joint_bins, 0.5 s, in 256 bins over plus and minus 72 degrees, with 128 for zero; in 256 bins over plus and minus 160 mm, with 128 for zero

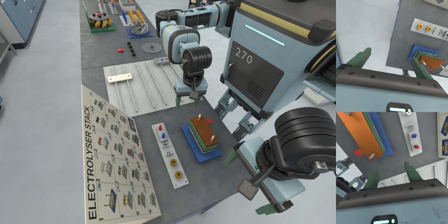R joints 98 14 -86 99 85 -93 13, 414 2 153, 1 1 -100, 95 -32 0, 66. L joints 120 57 -102 99 99 -91 34, 475 335 227, 0 0 -100, -13 -99 0, 110. Torso joints 495. Base. Camera 713 333 619, -35 -54 -76, -88 48 6

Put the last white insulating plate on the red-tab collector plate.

123 157 129 134 125 131 142 152 128 128 128 128 128 128 128 255 128 128 128 128
